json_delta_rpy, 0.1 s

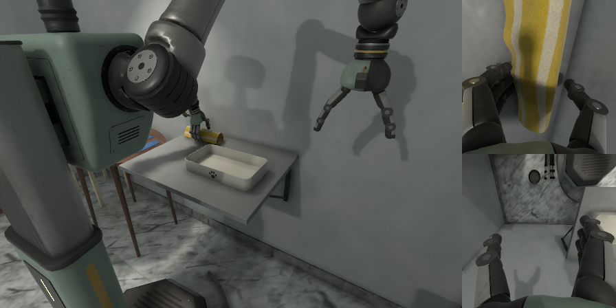R 311 -580 1144, 0 0 -100, 0 100 0, 126, tips 0 -75 145, 23 74 147, 0 74 147, -23 74 147. L 748 164 840, 34 -3 -94, 93 -10 34, 87, tips 0 54 145, 23 -52 147, 0 -52 147, -23 -52 147. Base. Camera -263 -568 1338, 78 42 -46, 47 -88 -2

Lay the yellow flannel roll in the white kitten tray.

{"left": {"position": {"x": 0.2, "y": 0.0, "z": -0.6}, "grip": 0.70}}
